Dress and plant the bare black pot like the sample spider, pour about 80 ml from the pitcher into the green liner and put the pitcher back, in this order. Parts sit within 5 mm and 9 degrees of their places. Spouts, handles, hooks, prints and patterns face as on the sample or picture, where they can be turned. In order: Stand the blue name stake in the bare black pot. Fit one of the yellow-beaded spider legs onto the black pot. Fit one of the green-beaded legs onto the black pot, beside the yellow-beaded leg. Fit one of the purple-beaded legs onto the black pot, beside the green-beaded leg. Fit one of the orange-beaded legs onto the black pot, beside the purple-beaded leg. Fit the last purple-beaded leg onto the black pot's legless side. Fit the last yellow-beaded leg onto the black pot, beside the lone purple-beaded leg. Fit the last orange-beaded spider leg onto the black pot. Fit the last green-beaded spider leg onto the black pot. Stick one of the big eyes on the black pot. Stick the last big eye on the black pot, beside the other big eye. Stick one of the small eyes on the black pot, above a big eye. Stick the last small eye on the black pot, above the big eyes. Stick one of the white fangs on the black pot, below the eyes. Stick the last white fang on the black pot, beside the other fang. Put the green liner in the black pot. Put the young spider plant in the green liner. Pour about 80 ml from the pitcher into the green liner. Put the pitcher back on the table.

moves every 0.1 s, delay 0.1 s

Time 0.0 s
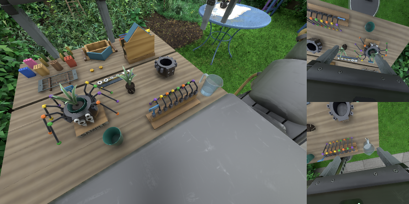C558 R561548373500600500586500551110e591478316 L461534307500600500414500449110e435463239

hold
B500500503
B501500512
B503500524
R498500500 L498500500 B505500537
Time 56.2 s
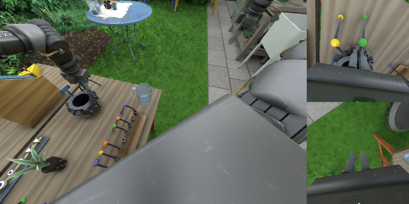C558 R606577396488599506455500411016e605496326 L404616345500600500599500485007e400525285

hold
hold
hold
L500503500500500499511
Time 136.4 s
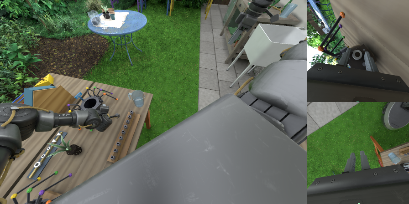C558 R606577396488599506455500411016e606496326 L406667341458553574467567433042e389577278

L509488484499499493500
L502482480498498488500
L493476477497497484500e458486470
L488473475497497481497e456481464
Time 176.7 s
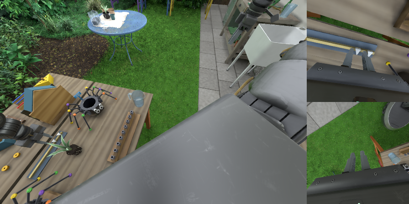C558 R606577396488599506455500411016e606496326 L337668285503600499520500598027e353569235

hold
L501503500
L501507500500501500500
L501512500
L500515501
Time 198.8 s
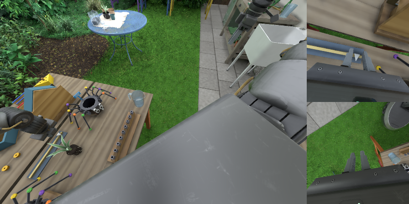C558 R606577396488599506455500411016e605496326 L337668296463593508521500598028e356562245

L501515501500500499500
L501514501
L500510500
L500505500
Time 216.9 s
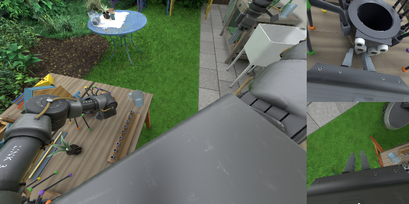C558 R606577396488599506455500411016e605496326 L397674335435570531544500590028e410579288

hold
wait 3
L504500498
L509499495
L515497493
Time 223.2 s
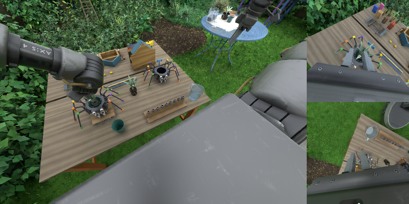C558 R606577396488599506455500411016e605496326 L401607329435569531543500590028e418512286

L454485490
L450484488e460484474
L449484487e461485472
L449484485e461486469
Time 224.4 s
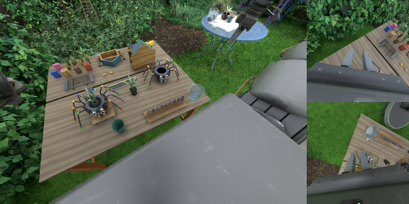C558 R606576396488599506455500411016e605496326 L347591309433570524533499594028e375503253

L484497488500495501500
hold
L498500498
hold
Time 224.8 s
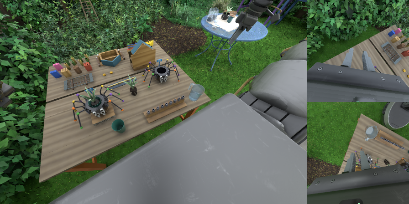C558 R606576396488599506455500411016e605496326 L342590305431569521528500596028e372503249

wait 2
L500500500
R500501499500502501500
R501502497499504502500
R502505494499507504500
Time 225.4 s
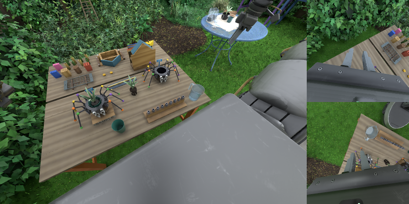C558 R606577396488599507454500411016e606496326 L342590305431569521528500596028e372503249

R502507492498510506500
R502509490497513509500
R500512488495516511500e519512491
R498514487494519512500e522515489
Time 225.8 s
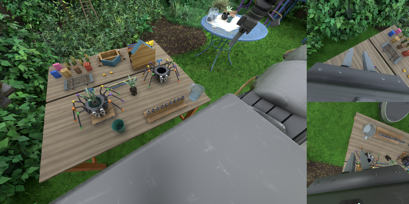C558 R606579393482598506446495416016e611499324 L342590305431569521528500596028e372503249

R494517485493521514500e524519489
R490519485491522516500e526526489
R485521485489523518500e526531490
R479523485486523519500e526536492
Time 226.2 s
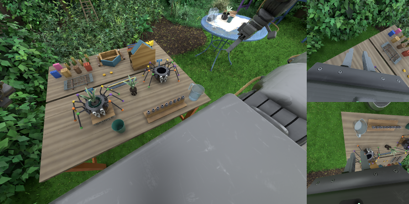C558 R604585388464593505427475437016e620507319 L342591305431569521528500596028e372503249

R472523486483523520500e523540495
R463522487480522521500e520544497
R454520488477521521500e516549501
R446516488475518521500e510551505
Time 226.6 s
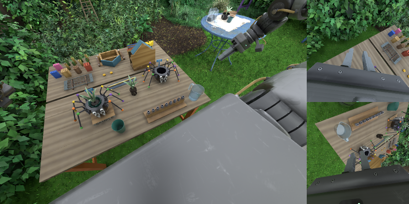C558 R594594382441581500423444470016e629522317 L342590305431569521528500596028e372503249

R438513489472515521500
R432510489470512519500
R424507489468508517500
R417505489468504513500e481554529
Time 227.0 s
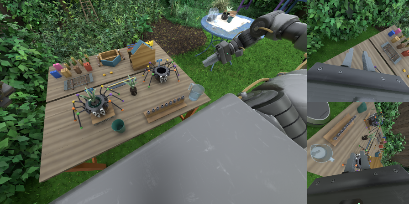C558 R571600378420560489439421511016e632542320 L342590305431569521528500596028e372503249

R408505487468500509500e469554535
R400503484469497504500e459547541
R394502478471494500500e449542546
R397499474476492495500e443529544
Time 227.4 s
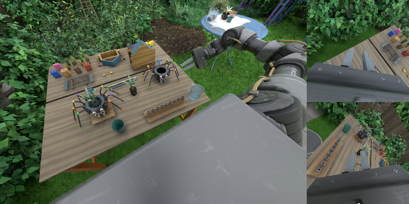C558 R536602373414540469450427546016e621563333 L342590305431569521528500596028e372503249

R399495468480490491500e435519544
R403490462484490488500e431507543
R407487456488490485500e427497538
R415485452492490483500e426487532
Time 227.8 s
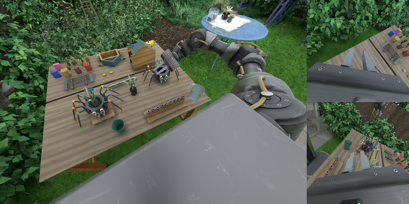C558 R496601361423536447437448557016e596571350 L342590305431569520528500596028e372503248

R423484448495491481500e424478528
R434485447499492480500e426471521
R443486447502494479500e428464514
R452489448505496479500e431459508
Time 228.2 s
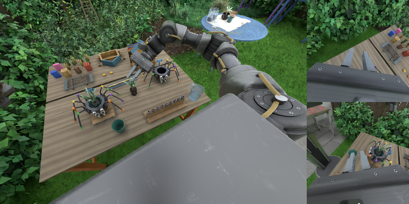C558 R466595341441548435419470551016e567564362 L342591305431569520528500596028e372503249

R460492452508498480500e436456502
R468495456510500481500e441454496 Le502497500
R475498462511501483500e447455491
R480499467512502485500e452455487
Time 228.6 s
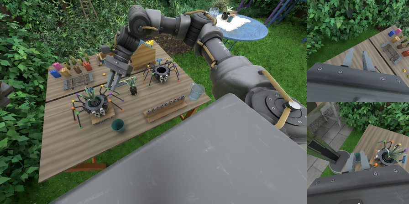C558 R449591322460568438412490546016e541546363 L342590305431569520528500596028e373502248

R486504472512503486500e457460484
R489503477513504488500e462462482
R492504483512505490500e467467481
R494504487512504491500e472469481
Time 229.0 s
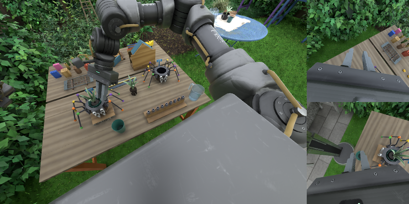C558 R442592310472583452413499549016e523531357 L342591305431569521528500596028e373502249

R496504491510504493500e476475482
R497504493509504495500e481479484
R498503495507503496500e486483487
R500502497505502497500
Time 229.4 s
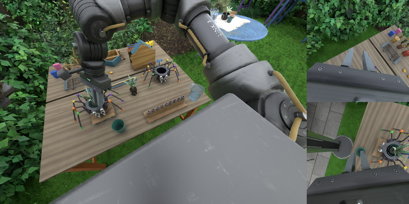C558 R440594306479592466416500554016e514520351 L342591305431569521528500596028e373502249

R500501499503501498500
hold
R500500500
hold
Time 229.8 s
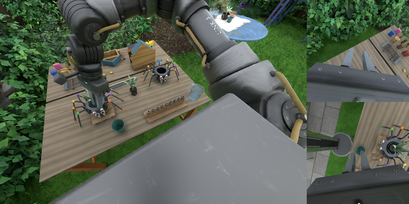C558 R440595306481594471417500555016e511517348 L342590305431569521528500596028e373502249

hold
hold
R500505500
R500513500501500500540
R501525500501500499540
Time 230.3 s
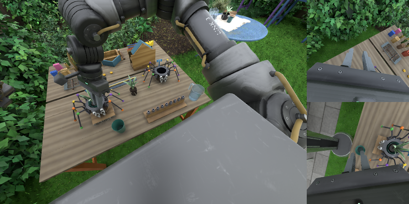C558 R440596306481594471417500555016e511517348 L342590305431569521528500596028e373502249

R501535500501499498540
R501546500500499498540
R500554500501500499540e488533503
R500557500501500500538e489537503
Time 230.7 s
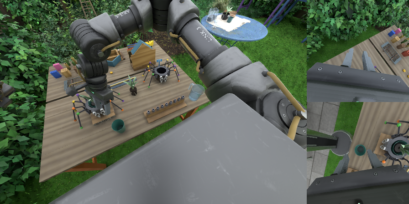C558 R440611305484595472416502555063e507526349 L342590305431569521528500596028e373502249

R500557500e490538502
R501558500e493541503
R500557500499501501500e495541502
R500551500499501502500
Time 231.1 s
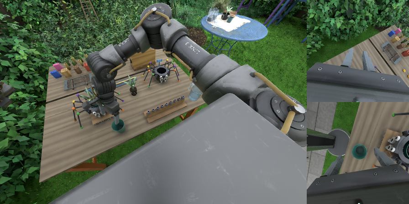C558 R440631305484595473416501554094e503541350 L342591305431569521528500596028e373502249

R500543500
R501530500500501502500
R500519499
R501509500
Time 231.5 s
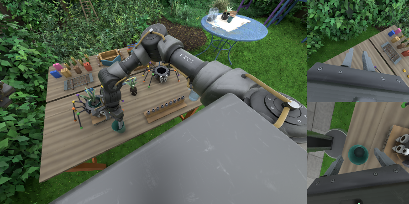C558 R440649305481594472417500556094e502554349 L342591305431569521528500596028e373502249

R500503500
hold
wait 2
R502504500
R503510500
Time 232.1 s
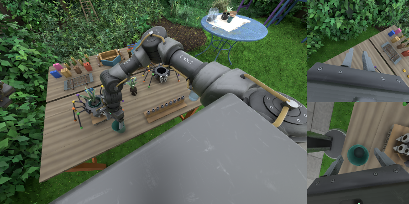C558 R440651305481594472417500556094e503556350 L342591305431569521528500596028e373502249

R504518500499499500500
R503522500
R502521500
R501516501
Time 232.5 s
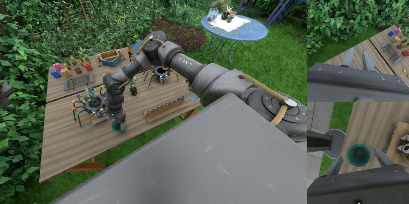C558 R441656305481594471417500555094e503561350 L342591305431569521528500596028e373502249

R500508500
hold
hold
R500499500500500500497
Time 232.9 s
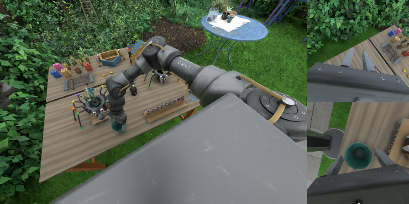C558 R441661305481594471417500555094e503564349 L342591305431569521528500596028e373502249

hold
hold
R501500500500500500497
hold
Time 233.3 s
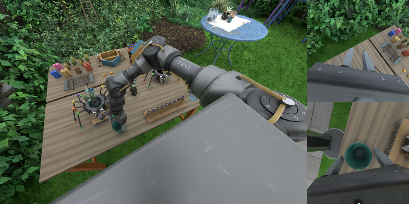C558 R441661305481594471416500555088e503564349 L342591305431569521528500596028e373502249

R500500500500500500497
hold
R500500500500500500497
hold
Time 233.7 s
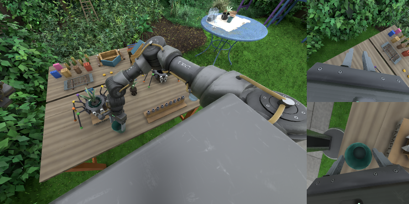C558 R441661305481594471416500555085e503564349 L342591305431569521528500596028e373502249

R501500500500500500497
hold
R500500500500500500497
hold
hold
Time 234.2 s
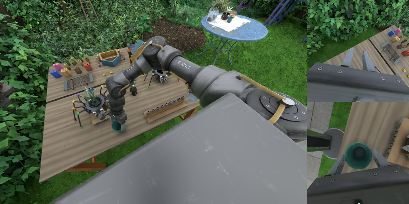C558 R441661306481594471416500555079e503564349 L342591305431569521528500596028e373502249

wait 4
R500499500
R500495500
R501492501
R505490508500502500500e505489505
R510491516500505499500
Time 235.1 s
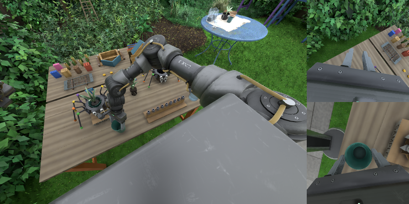C558 R442659306481594471417500555079e503563349 L342591305431569521528500596028e373502249

R516489527500510499500
R521487535499514498500
R524484542499518498500
R526482545499519498500
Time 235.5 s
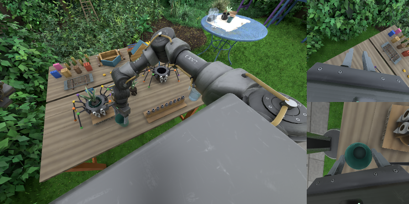C558 R448654317479594473425502567079e511559354 L342591305431569521528500596028e373503249

R527480546500520498500e543482516
R527479547500519498500e541481514 Le499501499
R527479547500518498500e540482511 Le499501499
R527478548500518499500e541482509
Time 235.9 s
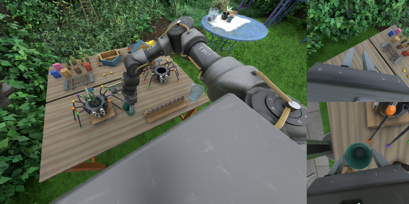C558 R458646335475594479446504584079e527553361 L342590305431569521528500596028e373502249

R527478548501517499500
R528478548501517499500
R528478549501517499500
R527479548500517499500
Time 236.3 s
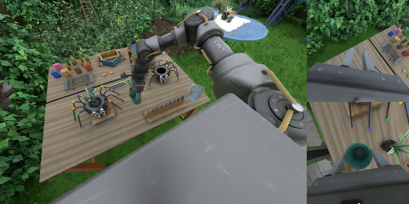C558 R469638354472595486467504594079e543546363 L342591305431569521528500596028e373503249

R527479549501517499500
R528480549501516499500
R528480550501516499500e524487498
R528482549501517499500e519486497
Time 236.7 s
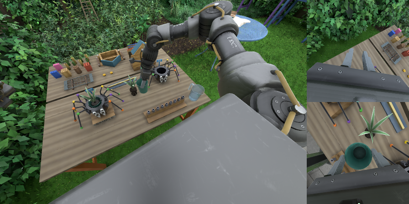C558 R480630373470595494489503599079e555542364 L342591305431569521528500596028e373503249

R528483550501518499500
R529485550501518500500
R530487551501518500500
R530490551502519500500
